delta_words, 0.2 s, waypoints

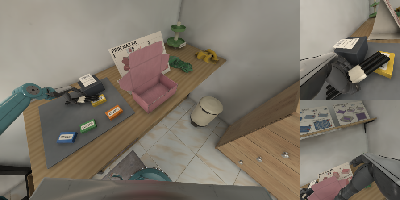R 355 -12 433, -82 57 -4, -5 0 100, 96, tips 15 -12 123, 21 106 124, 4 106 125. L -450 506 393, 36 93 -2, 5 -4 -100, 50, tips 15 -15 125, 21 -81 126, 4 -80 125. Base. Head 2 53. Camera 540, 0 79 61, 100 0 0

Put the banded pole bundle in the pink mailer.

R right 0t500500500i500500500m500500500 L right 0 close 8t500496500i500505500m500505500
